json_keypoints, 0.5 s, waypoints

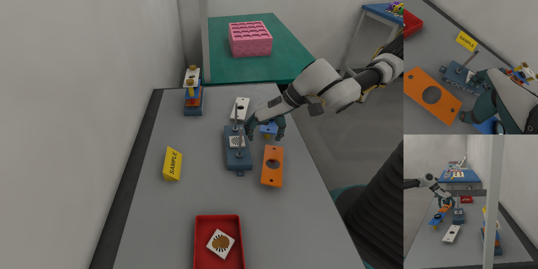R 482 -414 75, 0 0 -100, 70 -71 0, 65, tips 15 7 124, 24 87 125, 7 87 125, -10 40 66, -21 39 59. Base. Camera 899 -117 538, -40 -63 -67, -81 59 -7
{"arm": {"points": [481.9, -413.7, 194.7, 452.4, -383.5, 74.6, 512.3, -444.3, 74.9], "thumb": [15.1, 6.5, 124.5], "index": [23.9, 86.5, 125.4], "middle": [6.6, 87.2, 125.0], "ring": [-9.6, 40.5, 65.6], "little": [-21.5, 38.8, 59.4]}, "base": [0.0, 0.0, 0.000]}

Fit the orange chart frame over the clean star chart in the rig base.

{"arm": {"points": [517.3, -341.3, 181.1, 491.8, -306.7, 61.3, 542.5, -375.3, 61.0], "thumb": [15.0, 6.6, 124.5], "index": [23.9, 87.0, 125.4], "middle": [6.6, 87.3, 125.0], "ring": [-9.7, 40.5, 65.5], "little": [-20.9, 38.8, 59.3]}, "base": [0.2, -0.1, 0.000]}
